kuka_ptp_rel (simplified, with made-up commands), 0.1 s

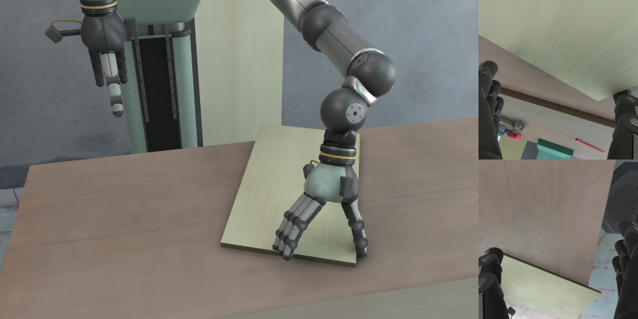R joints 139 17 -126 111 -55 31 -5, 496 -77 220, 8 1 -100, -99 -11 -8, 126, tips 0 -75 145, 23 74 147, 0 74 147, -23 74 147. L joints 63 26 -38 49 -69 -33 -1, 782 252 35, 43 -21 -88, -1 97 -24, 126, tips 0 75 145, 23 -74 147, 0 -74 147, -23 -74 147. Torso joints 691. Camera 1330 6 641, -80 15 -58, 18 98 -1

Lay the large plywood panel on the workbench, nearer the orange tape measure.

R: PTP_REL {A1 -0.04, A2 0.32, A3 -0.69, A4 -0.02, A5 0.80, A6 -0.55, A7 -4.03}
L: PTP_REL {A1 -0.13, A2 -1.13, A3 -0.30, A4 0.88, A5 -0.64, A6 -0.17, A7 0.41}
L: GRIP(116.4)
